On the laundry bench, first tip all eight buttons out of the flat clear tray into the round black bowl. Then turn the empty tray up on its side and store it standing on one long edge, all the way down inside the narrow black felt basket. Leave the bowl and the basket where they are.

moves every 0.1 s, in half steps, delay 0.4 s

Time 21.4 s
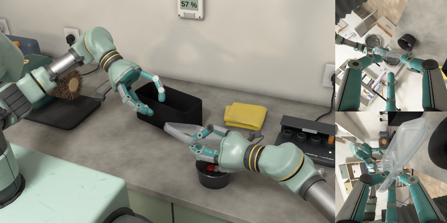C533 R510641429424520561480584449000t500491645i505505646m495505646e580631326 L483629455562554443476582552050t500533646i528484646m472483646e393618445

R478496495519494480500e501486517
hold
R494498496505498496500
R496496497502500499500
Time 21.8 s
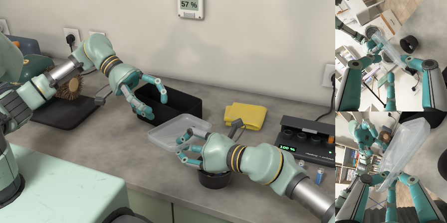C533 R501641427426524562513597478000t500491645i505505646m495505646e580629329 L484630454567547443465588531050t500533646i528484646m472483646e393622444

hold
hold
R499498498 L499498498
hold
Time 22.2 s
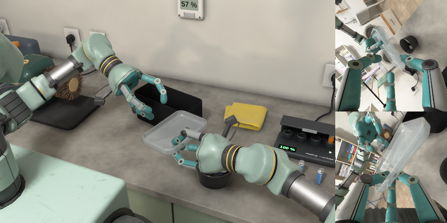C533 R499641427426525563519597485000t500491645i505505646m495505646e580627330 L484630454567547443464588531050t500533646i528484646m472483646e392623444

L504502494
L511508486
L520518477499500503500
L529528469e525528493
L535532466
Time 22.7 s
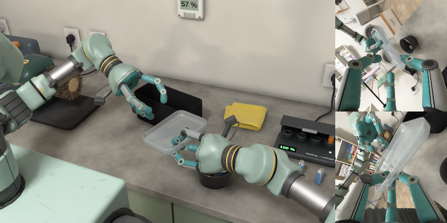C533 R499641427426524563519597485000t500491645i505505646m495505646e580627330 L484630454567547443464588531050t500533646i528484646m472483646e393623444

L533534467501498502500
L527528472t500496500i496502500m504502500
L518520481
L511510486500500500500i496502500m504502500
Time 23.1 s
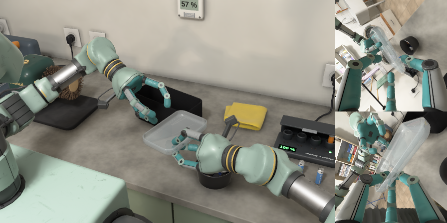C533 R499641427426524563519597485000t500491645i505505646m495505646e580627330 L487633451567548442464588531050t500533646i528484646m472483646e394625444

Lt500496500i496502500m504502500
L500502496i496502500m503502500
Lt500497500i496502500m503503500
Lt500497500i496502500m503503500
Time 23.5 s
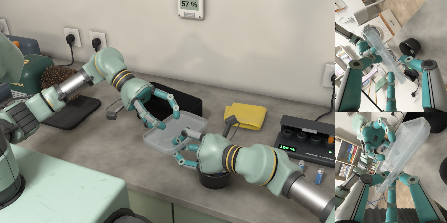C533 R499641427426524563519597485000t500491645i505505646m495505646e580627330 L492638447567548443463588531045t500531646i526485646m474485646e397630442

Lt500497500i496503500m504502500
Lt500497500i496503500m504502500
Lt500497500i496503500m504502500
Lt500497500i496502500m504502500
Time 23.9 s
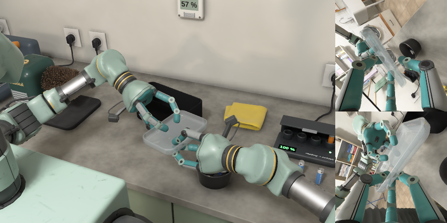C533 R499641427426524563519597485000t500491645i505505646m495505646e580627330 L493639446566548443463588531037t500527646i522487646m477486646e397630442

Lt500497500i496502500m504502500
Lt500497501i496502500m504502500
Lt500497501i496502500m504502500
Lt500496500i496503500m504502500
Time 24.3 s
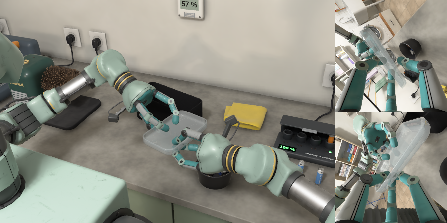C533 R499641427426524563519597485000t500491645i505505646m495505646e580627330 L493639446566548443463588530027t500523646i517490646m482489646e397631442

Lt500495500i496503500m504502500
Lt500495500i495503500m504503500
Lt500499500i495504499m504503500
Lt500501499i494504499m504503500
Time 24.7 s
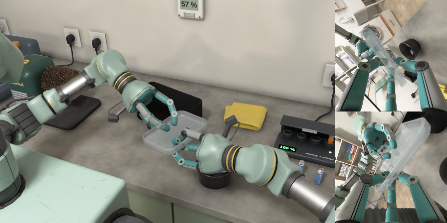C533 R499641427426524563519597485000t500491645i505505646m495505646e580627330 L493639446566548443463588530018t500520647i513492647m486492646e397631442

Li494505499m505503499
Lm505504499
Lt500493497i493506495m507505495
Lt500482492i481513485m519511486
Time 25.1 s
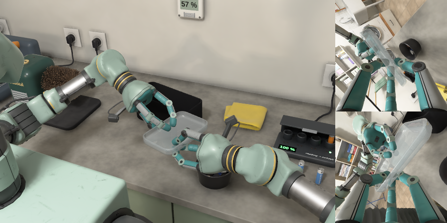C533 R499641427426524563519597485000t500491645i505506646m495505646e580627330 L493639446567548443463588530011t500517647i510493648m490493647e397630442

Lt500473485i471518473m529517474
Lt500472484i470519471m530518472
Lm530518472
Lt500474484
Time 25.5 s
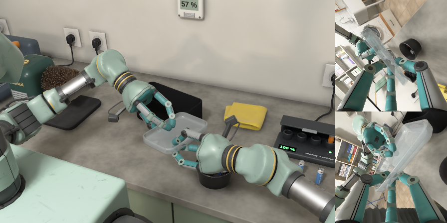C533 R499641427426524563519597485000t500491645i505506646m495505646e580627330 L493639446567548443463588530007t500519647i506495648m493496647e397631442

hold
hold
hold
hold
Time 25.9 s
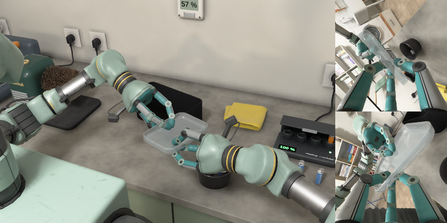C533 R499641427426524563519597485000t500491645i505506646m494505646e580627330 L493639446567548443463588530003t500515646i504495646m494496646e397631442

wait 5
Rt500522486i474481475m528483475
Rt500510495i487490491m514491491
Rt500499500i500500501m500500501
Rt500498500i501501500m499501500
Rt500497500i502500499m498501499
Rt500496500i503500499m497501499
Rt500489500i512502499m490504499 Li471520472
Rt500481501i521507499m483508500
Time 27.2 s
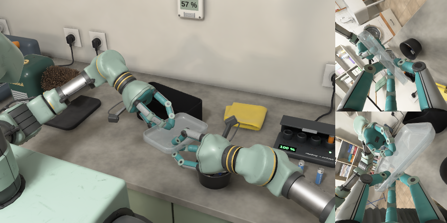C533 R499641427426524563518597485004t500490646i505509647m493507648e580627330 L493639446567547443463588530003t500515646i504495646m494496646e397631442

Rt500475501i531512498m478511500
Rt500482501i531512497m481509500
Rt500491500i526508496m488506500
Ri518503497
